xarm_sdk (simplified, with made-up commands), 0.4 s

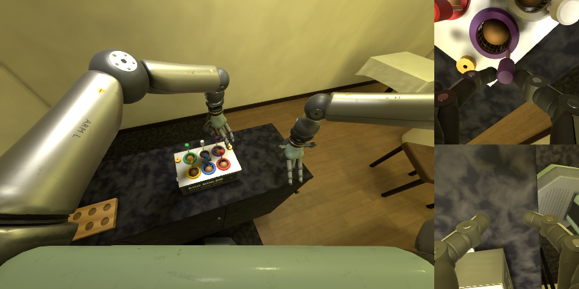R 481 -304 1039, 0 -2 -100, -98 -20 0, 34, tips 0 -27 145, 23 101 130, 0 25 147, -23 101 131. L 611 0 1068, -8 -4 -100, 57 82 -8, 15, tips 0 16 144, 23 -77 145, 0 -17 146, -23 -78 145. Base. Head 0 52. Camera 132 -2 1614, 62 0 -79, 0 -100 0
right.set_servo_cartesian([480.9, -304.3, 1038.5, 179.8, -0.8, -78.2])
right.set_gripper_position(231)
right.move_thumb(0.0, -27.0, 144.7)
right.move_index(23.0, 101.3, 130.4)
right.move_middle(0.0, 25.0, 146.7)
right.move_ring(-23.0, 100.8, 130.8)
left.set_servo_cartesian([610.8, 0.2, 1068.4, -175.6, -2.4, 145.1])
left.set_gripper_position(102)
left.move_thumb(0.0, 16.2, 143.7)
left.move_index(23.0, -77.3, 144.7)
left.move_middle(0.0, -16.6, 146.2)
left.move_ring(-23.0, -78.1, 145.1)
base.move(0.0, 0.0, 0.0)
head.move(0.0, 51.5)

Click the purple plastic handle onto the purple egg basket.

right.set_servo_cartesian([481.1, -304.4, 1038.4, 179.8, -0.8, -78.2])
right.set_gripper_position(234)
right.move_thumb(0.0, -26.9, 144.7)
right.move_index(23.0, 102.8, 128.9)
right.move_ring(-23.0, 103.2, 128.5)
left.set_servo_cartesian([611.4, -0.1, 1066.8, -175.6, -2.4, 145.1])
left.set_gripper_position(189)
left.move_thumb(0.0, 25.3, 144.5)
left.move_index(23.0, -87.3, 139.7)
left.move_middle(0.0, -24.2, 145.7)
left.move_ring(-23.0, -88.1, 140.1)
